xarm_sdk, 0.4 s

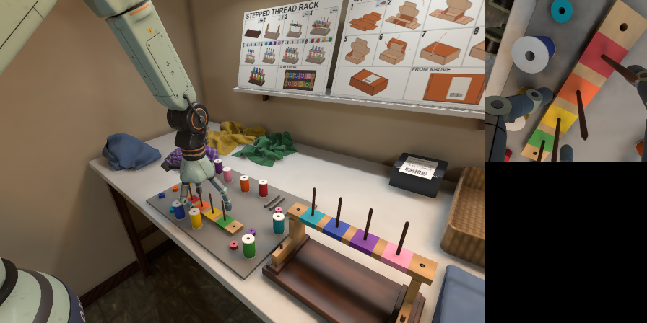R 402 51 821, -3 -1 -100, 100 -1 -3, 103, tips 0 -26 146, 66 39 147, -66 39 147. Base. Camera 108 -431 1228, 62 64 -46, 69 -72 -8
arm.set_servo_cartesian([401.6, 51.3, 821.3, -178.2, 0.4, 89.7])
arm.set_gripper_position(618)
arm.move_thumb(0.0, -25.8, 146.4)
arm.move_index(66.3, 38.6, 146.5)
arm.move_middle(-66.1, 38.5, 146.7)
base.move(0.0, 0.0, 0.0)

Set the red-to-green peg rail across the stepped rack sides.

arm.set_servo_cartesian([400.9, 51.5, 804.9, -178.4, 0.4, 89.7])
arm.move_thumb(0.0, -26.2, 146.4)
arm.move_index(66.2, 39.2, 146.5)
arm.move_middle(-66.1, 38.4, 146.8)
